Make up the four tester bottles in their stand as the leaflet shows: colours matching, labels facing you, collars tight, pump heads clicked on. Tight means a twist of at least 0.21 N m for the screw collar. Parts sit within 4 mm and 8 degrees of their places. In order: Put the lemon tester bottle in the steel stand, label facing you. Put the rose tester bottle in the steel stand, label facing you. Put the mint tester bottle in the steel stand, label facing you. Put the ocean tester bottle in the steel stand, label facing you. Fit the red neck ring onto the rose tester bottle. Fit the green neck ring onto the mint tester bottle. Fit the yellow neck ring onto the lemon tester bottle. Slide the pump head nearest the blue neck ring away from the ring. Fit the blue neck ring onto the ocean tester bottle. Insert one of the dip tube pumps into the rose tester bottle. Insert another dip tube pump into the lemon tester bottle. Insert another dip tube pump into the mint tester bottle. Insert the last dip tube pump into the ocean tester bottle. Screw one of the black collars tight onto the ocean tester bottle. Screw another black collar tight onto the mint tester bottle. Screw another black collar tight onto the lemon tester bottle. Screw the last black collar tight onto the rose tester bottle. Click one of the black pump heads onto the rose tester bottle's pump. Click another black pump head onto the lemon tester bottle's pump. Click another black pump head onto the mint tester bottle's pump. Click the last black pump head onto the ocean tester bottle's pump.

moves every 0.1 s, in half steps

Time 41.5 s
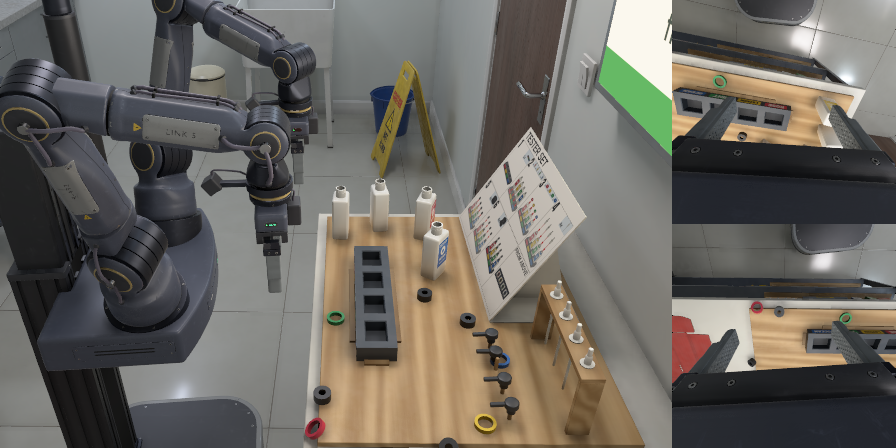C533 R472653458500600500491500600110e395581453 L476659554500600500491500600110e413580597

R498498500 L498498500
B505498500
B516493500
B528487500
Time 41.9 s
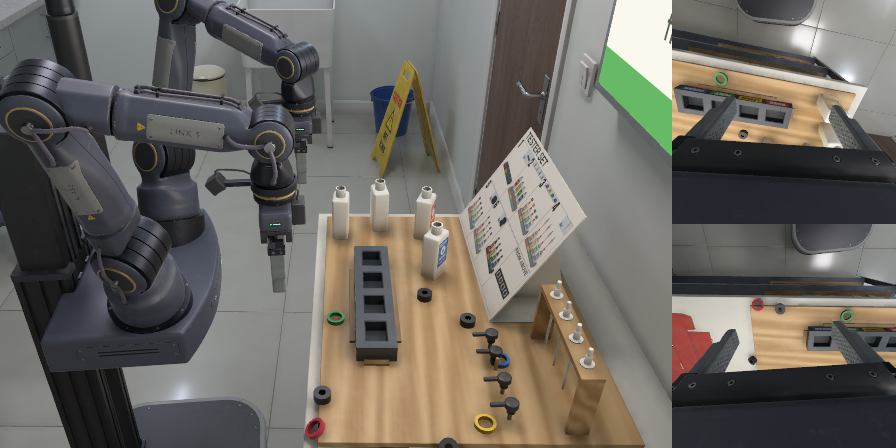C533 R476653457500600500491500600110e398581452 L479658553500600500491500600110e416580596

B533484500
B529486500
R498500500 L498500500 B515493500
hold
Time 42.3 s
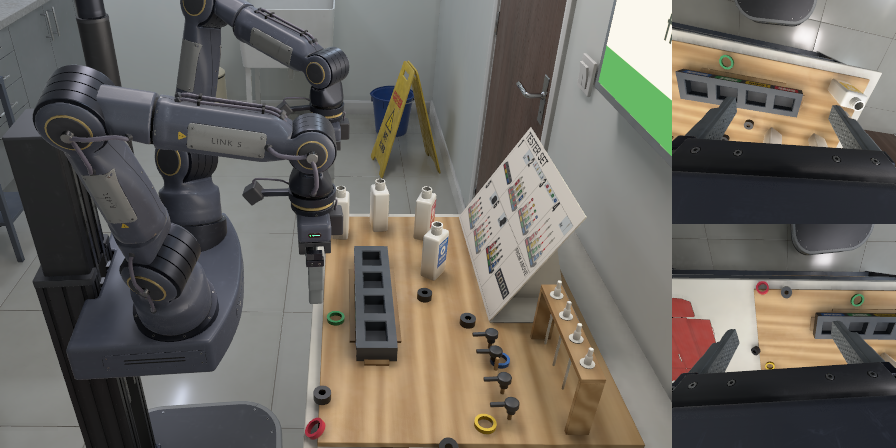C533 R487654452499600500491500600110e409581448 L491659549499600500491500600110e427580592

hold
hold
hold
hold
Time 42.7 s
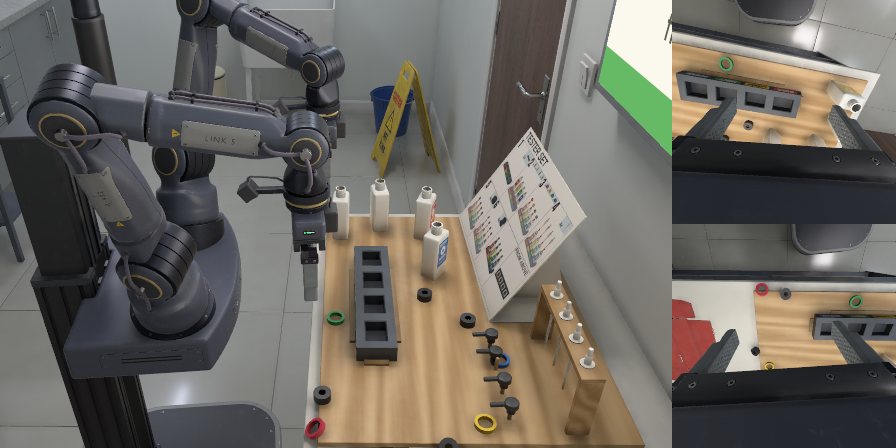C533 R486653453500600500491500600110e409581448 L490659549500600500491500600110e427580592

hold
hold
L500512520500502500500
L507528541500506500460
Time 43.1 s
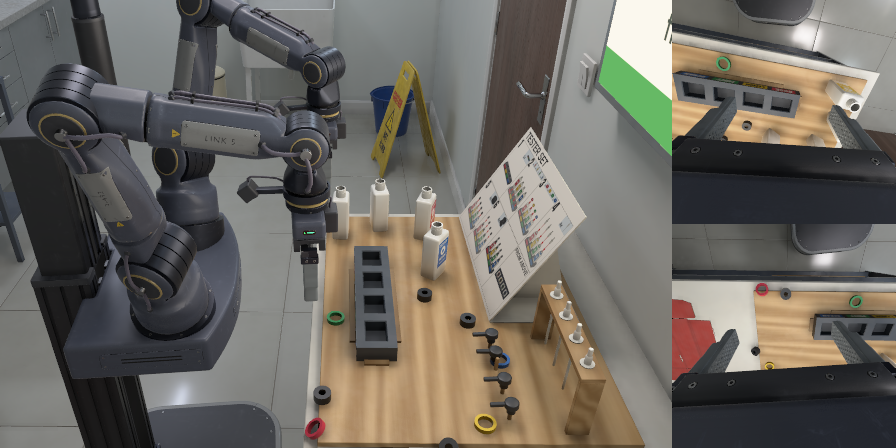C533 R486653453500600500491500600110e409581448 L490661552500600500492500600110e427580592

L512544565500508500500
L515554581500508500500
L517560588500510500500
L517560588500510498500
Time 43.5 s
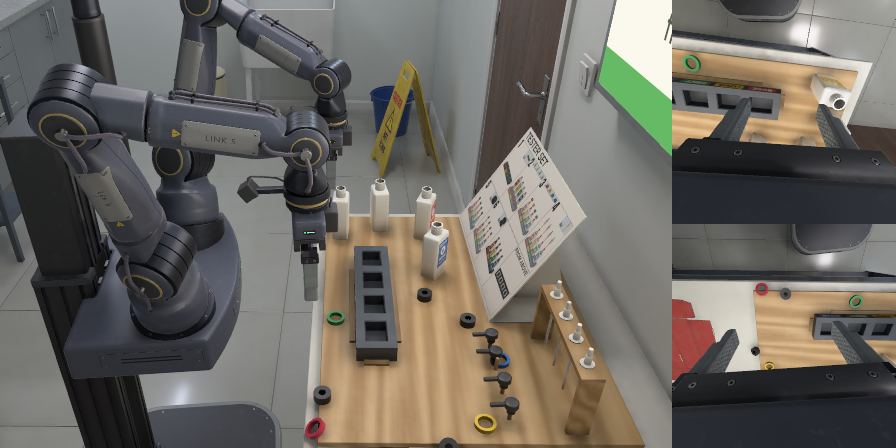C533 R486653453500600500491500600110e409581448 L494672569499600500499500600071e428581595

L517558586500510498500
L516558584500510500500
L516556583500510500500
L515552577502510498500
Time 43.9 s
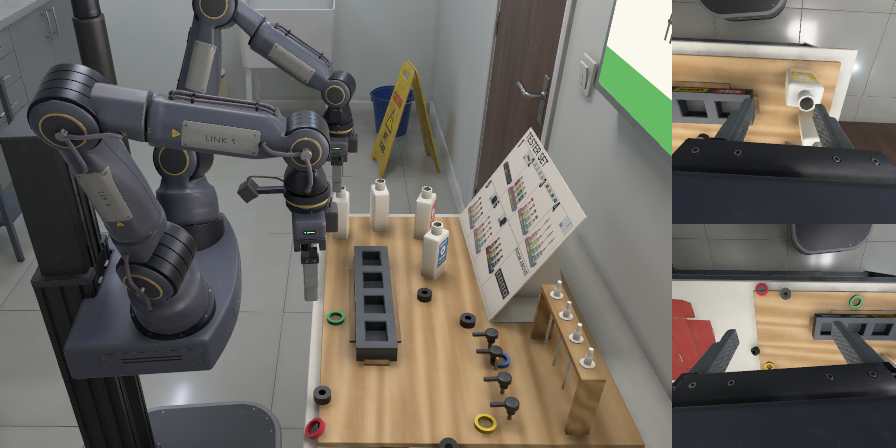C533 R486653453500600500491500600110e409581448 L497685586499600499506501600070e433583598

L510536555
L504518530
L501506514500502500500
hold
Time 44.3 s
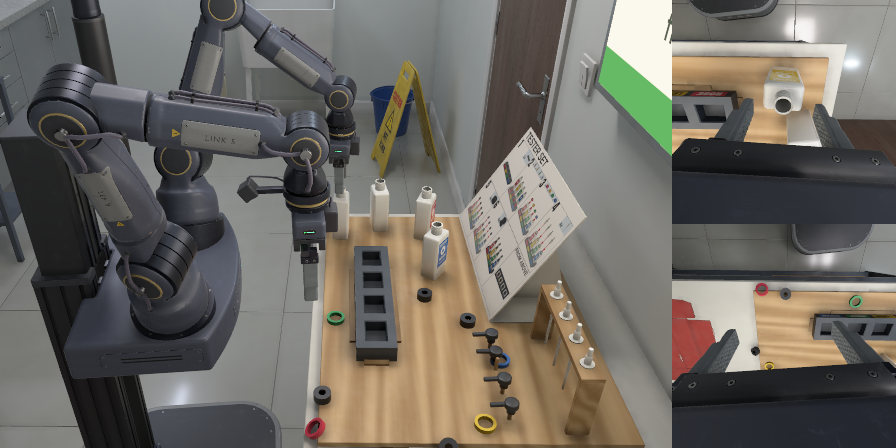C533 R486653453500600500491500600110e409581448 L499689593500600500509500600070e435584600

hold
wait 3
L498498498
hold
hold
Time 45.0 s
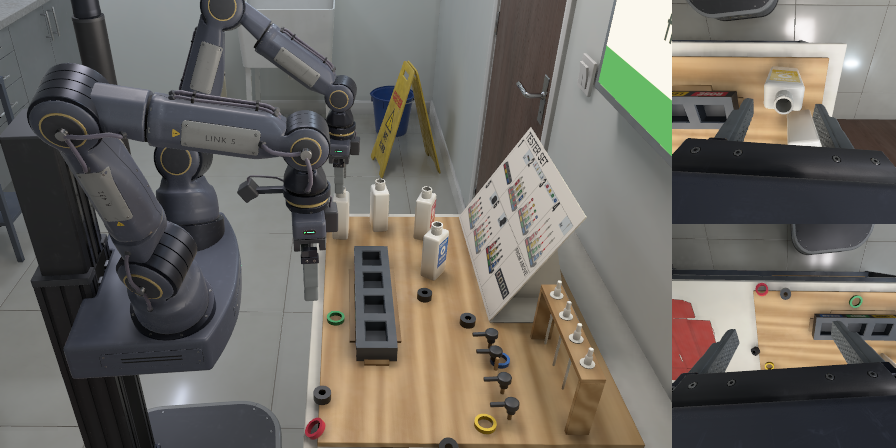C533 R486653453500600500491500600110e409581448 L499689592500600500509500600070e435584600

hold
L498506498
L498518498
L498534500
L498546500
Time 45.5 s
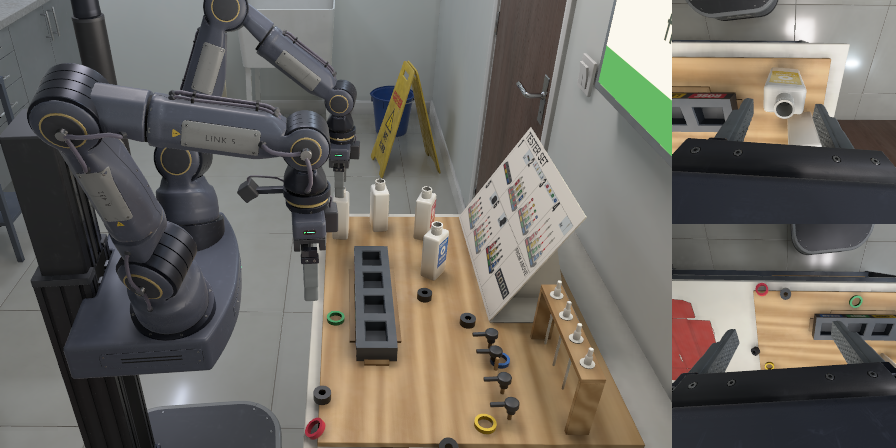C533 R486653453500600500491500600110e409581448 L499693592500600500509500600070e438585600

L498552500
L498548500500500498472
L498532500
L498514500
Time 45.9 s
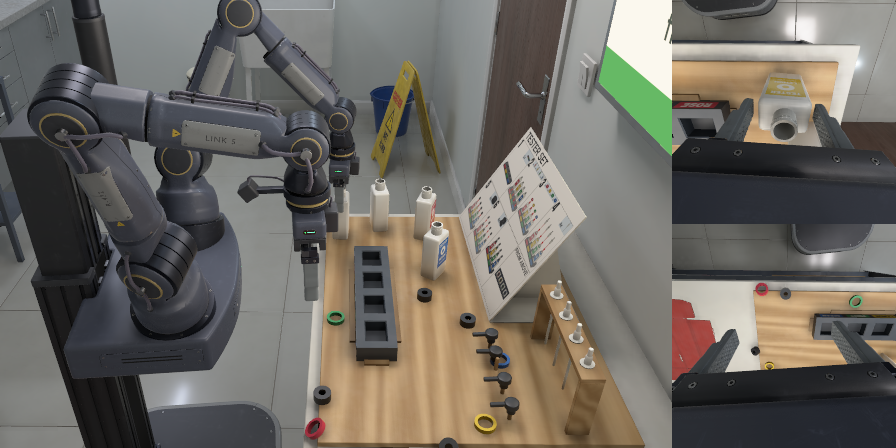C533 R486653453500600500491500600110e409581448 L499702592500600500509500600070e444588600

hold
hold
hold
hold
hold
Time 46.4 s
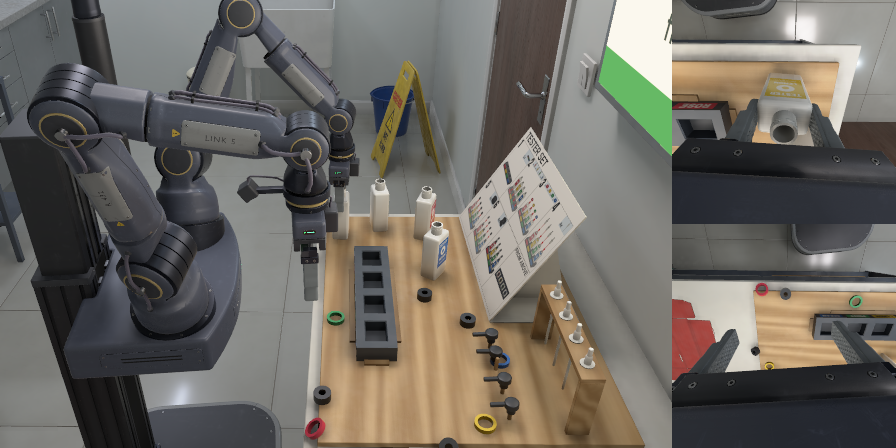C533 R486653453500600500491500600110e409581448 L499703592500600500509500600055e444588600

L498484498
L499468494
L504452479500498500500
L510442459
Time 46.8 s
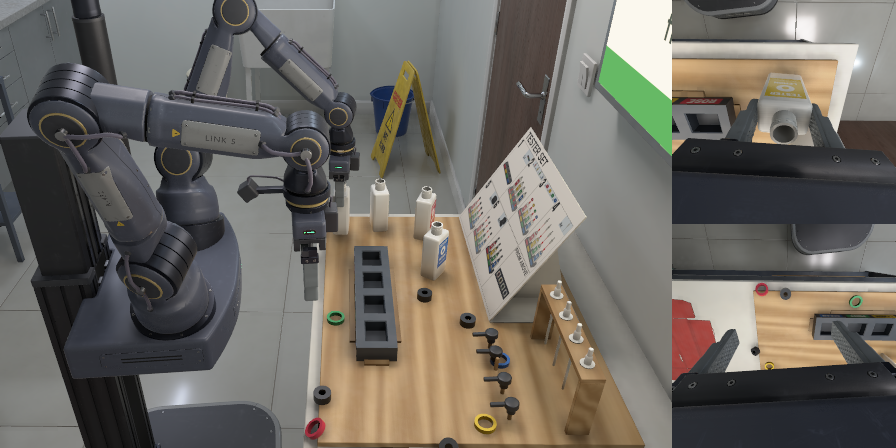C533 R486653453500600500491500600110e409581448 L499697591501600500508500600055e441586599

L518450433500498500500
L524464413500496500500
L526482402
L526490402500496500500
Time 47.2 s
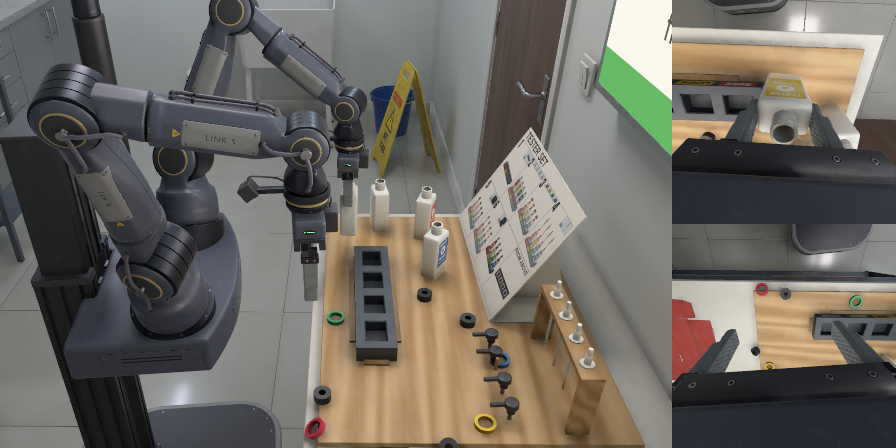C533 R486653453500600500491500600110e409581448 L504689574500600500506500600055e443585593

L526498402500496500500
L526500402500496500500
L526502402
L528502402498496498500
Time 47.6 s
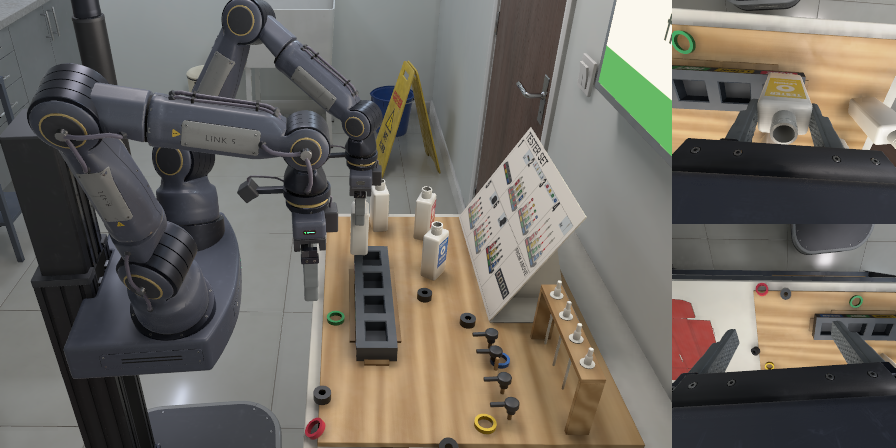C533 R486653453500600500491500600110e409581448 L510689553500600501503500600055e452588583

L528504402
L525504409500496498500
L517504429
L510506459
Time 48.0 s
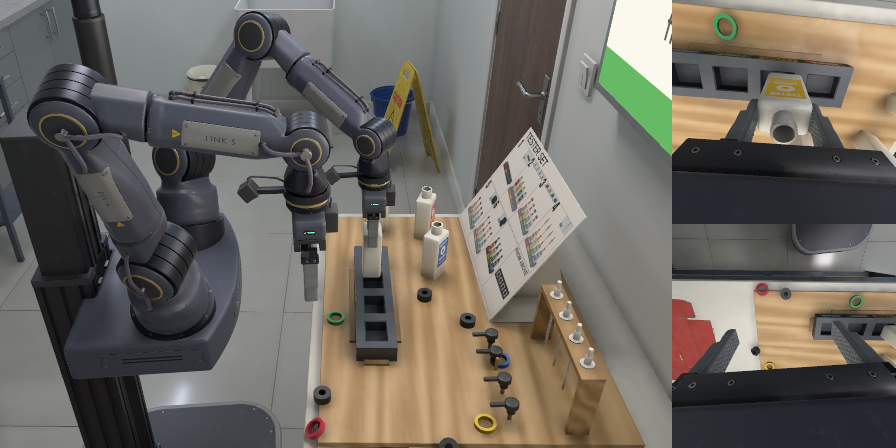C533 R486653453500600500491500600110e409581448 L516690535500600500501500600055e459592571

L503504485
hold
hold
hold
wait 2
